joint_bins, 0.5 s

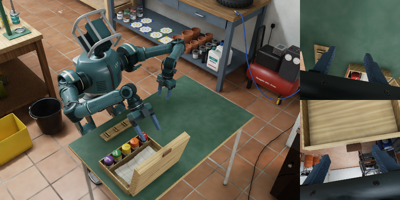R joints 104 25 -69 68 -116 87 35, 665 -171 349, 67 1 -74, -6 100 -4, 85. L joints 104 60 -85 120 -71 90 -28, 378 199 180, 1 -20 -98, 100 2 1, 59. Torso joints 266. Base. Camera 1342 -797 1333, -56 51 -65, 68 73 0

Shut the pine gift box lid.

129 114 127 99 121 115 130 198 128 140 130 135 132 132 124 138 128 128 128 128
